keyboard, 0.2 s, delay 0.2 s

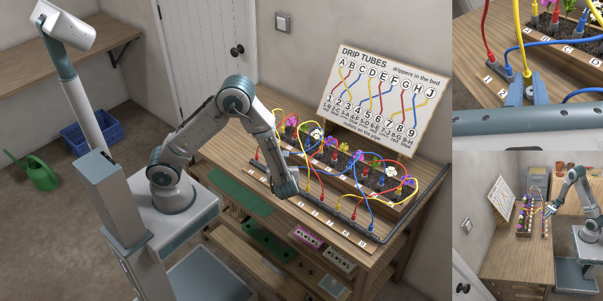R 108 1031 1009, 2 47 88, 100 0 -2, 13. Base. Camera 1149, -6 68 73, 100 9 0

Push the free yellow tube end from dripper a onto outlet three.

> f1 x12
